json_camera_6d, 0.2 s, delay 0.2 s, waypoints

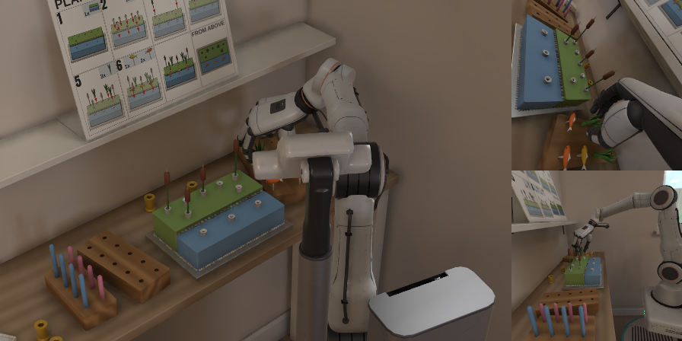R 28 -32 2093, -5 63 77, -100 -8 0, 34, tips 21 39 177, 34 95 178, 9 94 178, -14 57 94, -30 55 84. Base. Camera 1292, 0 -81 -58
{"arm": {"position": [0.028, -0.032, 2.093], "rotation": [-0.060, 0.770, -0.635, -0.997, -0.079, -0.003], "gripper": 0.034, "thumb": [0.021, 0.039, 0.177], "index": [0.034, 0.095, 0.178], "middle": [0.009, 0.094, 0.178], "ring": [-0.014, 0.057, 0.094], "little": [-0.030, 0.055, 0.084]}, "base": [0.000, 0.000, 0.000]}

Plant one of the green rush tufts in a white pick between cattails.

{"arm": {"position": [0.028, -0.026, 2.097], "rotation": [-0.059, 0.764, -0.643, -0.997, -0.079, -0.002], "gripper": 0.034, "thumb": [0.021, 0.039, 0.177], "index": [0.033, 0.095, 0.178], "middle": [0.009, 0.095, 0.178], "ring": [-0.014, 0.057, 0.093], "little": [-0.031, 0.057, 0.083]}, "base": [0.000, 0.000, 0.000]}
